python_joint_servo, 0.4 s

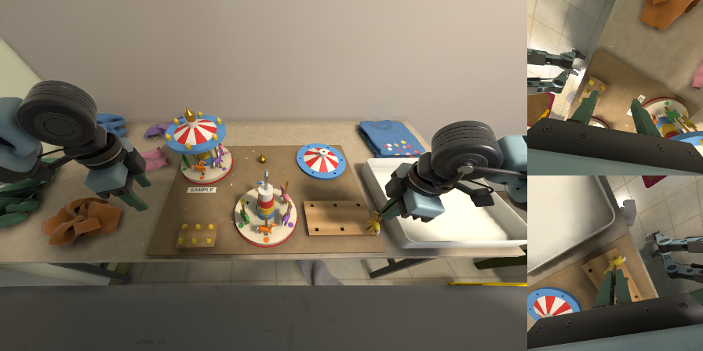R joints 132 69 -115 130 -90 80 -16, 375 -308 137, 0 0 -100, -97 24 0, 6. L joints 116 64 -87 126 94 -93 -12, 399 282 185, -1 -1 -100, 96 29 -1, 58. Torso joints 431. Base. Head 0 51. Camera 176 0 534, 62 0 -78, 0 -100 0
right.servo_j([2.305, 1.207, -1.999, 2.273, -1.568, 1.404, -0.284])
right.gripper.move(0.006)
left.servo_j([2.025, 1.122, -1.516, 2.192, 1.643, -1.628, -0.205])
left.gripper.move(0.058)
torso.move(0.431)
base.move(0.000, 0.000, 0.000)
head.move(0.000, 0.898)

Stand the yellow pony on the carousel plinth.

right.servo_j([2.320, 1.210, -1.983, 2.274, -1.545, 1.424, -0.287])
right.gripper.move(0.000)
